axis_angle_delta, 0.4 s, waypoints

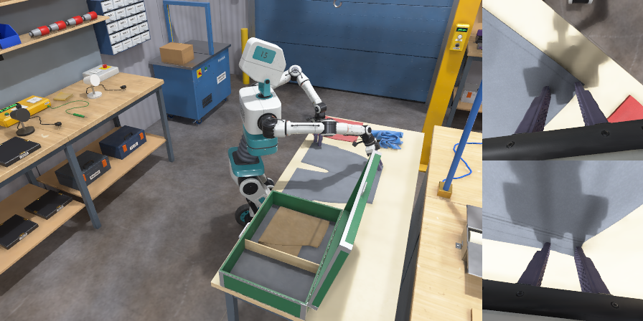R 719 -300 19, 40 -26 -88, 55 84 0, 46. L 452 55 15, 0 -1 -100, -16 99 -1, 47. Base. Camera -363 -1909 1319, 12 81 -57, 98 -17 -4

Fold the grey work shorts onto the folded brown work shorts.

right position: -0.2 -0.5 -0.7; rotation: 0.09 0.81 0.57 0.6; gripper: 3.2
left position: 0.1 -0.4 -0.4; rotation: 0.90 -0.23 -0.37 0.5; gripper: 3.2
base: 0.0 0.0 0.0
